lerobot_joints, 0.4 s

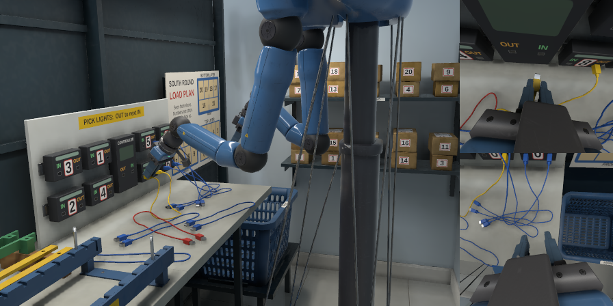R joints 28 -12 138 20 -102 -34, 399 -299 186, 49 13 -86, 25 -97 0, 34. L joints -24 12 96 -11 -70 17, 607 20 130, 63 -9 -77, -14 -99 0, 15. Torso joints 741. Base. Camera -189 1410 495, 33 -93 -19, -94 -33 -3
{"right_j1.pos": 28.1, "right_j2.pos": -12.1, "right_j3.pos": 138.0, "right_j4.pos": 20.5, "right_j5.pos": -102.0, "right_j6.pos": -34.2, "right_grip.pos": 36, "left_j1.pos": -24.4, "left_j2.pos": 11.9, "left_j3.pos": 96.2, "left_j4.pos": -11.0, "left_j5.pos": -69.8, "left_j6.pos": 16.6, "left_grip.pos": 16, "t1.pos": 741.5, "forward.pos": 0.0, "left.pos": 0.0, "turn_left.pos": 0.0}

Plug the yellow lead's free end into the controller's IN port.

{"right_j1.pos": 28.0, "right_j2.pos": -12.2, "right_j3.pos": 138.1, "right_j4.pos": 20.4, "right_j5.pos": -102.0, "right_j6.pos": -34.2, "right_grip.pos": 36, "left_j1.pos": -26.8, "left_j2.pos": 16.2, "left_j3.pos": 92.5, "left_j4.pos": -17.2, "left_j5.pos": -72.6, "left_j6.pos": 26.1, "left_grip.pos": 0, "t1.pos": 741.5, "forward.pos": -0.1, "left.pos": 0.1, "turn_left.pos": 0.0}
